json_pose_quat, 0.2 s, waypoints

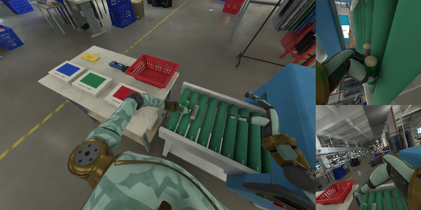R 415 -128 1138, 38 88 -29, 91 -30 29, 81, tips 13 -10 103, 18 89 104, 3 90 105. L 535 38 811, 68 -5 -73, -1 100 -7, 25, tips 13 -19 105, 18 -55 105, 4 -56 106. Camera 120 30 1437, 49 25 -84, 45 -89 0
{"right": {"position": [0.415, -0.128, 1.138], "rotation": [0.245, -0.596, -0.539, -0.541], "gripper": 0.081, "thumb": [0.013, -0.010, 0.103], "index": [0.018, 0.089, 0.104], "middle": [0.003, 0.090, 0.105]}, "left": {"position": [0.535, 0.038, 0.811], "rotation": [0.368, -0.016, 0.929, -0.031], "gripper": 0.025, "thumb": [0.013, -0.019, 0.105], "index": [0.018, -0.055, 0.105], "middle": [0.004, -0.056, 0.106]}}

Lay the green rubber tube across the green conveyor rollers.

{"right": {"rotation": [0.245, -0.596, -0.540, -0.541]}, "left": {"gripper": 0.010, "thumb": [0.014, -0.028, 0.103], "index": [0.017, -0.050, 0.103], "middle": [0.004, -0.052, 0.104]}}
